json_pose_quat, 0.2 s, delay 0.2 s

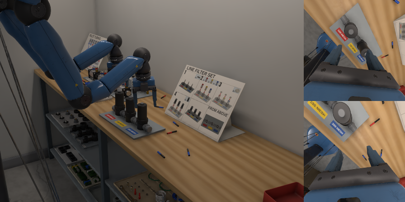R 535 -199 183, 8 0 -100, 85 -52 7, 74. L 557 72 203, 7 -3 -100, 70 -71 7, 74. Base. Camera -235 -1323 711, 54 76 -35, 81 -58 0
{"right": {"position": [0.535, -0.199, 0.183], "rotation": [0.021, 0.872, 0.487, 0.035], "gripper": 0.074}, "left": {"position": [0.557, 0.072, 0.203], "rotation": [0.027, 0.923, 0.382, 0.030], "gripper": 0.074}, "base": [0.000, 0.000, 0.000]}

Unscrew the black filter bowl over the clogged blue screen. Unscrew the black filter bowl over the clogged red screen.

{"right": {"position": [0.577, -0.114, 0.200], "rotation": [0.002, 0.973, 0.230, 0.024]}, "left": {"position": [0.578, 0.108, 0.202], "rotation": [0.008, 0.999, 0.044, 0.026]}}
